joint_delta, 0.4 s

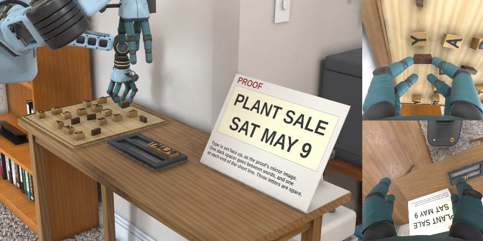R joints 134 75 -105 125 -64 106 143, 343 -278 426, 0 0 -100, 0 100 0, 112, tips 19 -66 131, 19 66 131, -19 66 131, -19 -66 131. L joints 28 59 -38 78 61 -80 33, 456 464 64, -2 7 -100, -91 -42 -1, 30, tips 18 23 131, 19 -23 131, -19 -17 130, -19 16 130. Torso joints 737. Base. Camera 47 -1586 736, 28 90 -34, 95 -30 0

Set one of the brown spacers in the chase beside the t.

Rt500500500i500500500m500500500r500500500 L501436464679411431695485t500497500i500505499m500497499r500503499
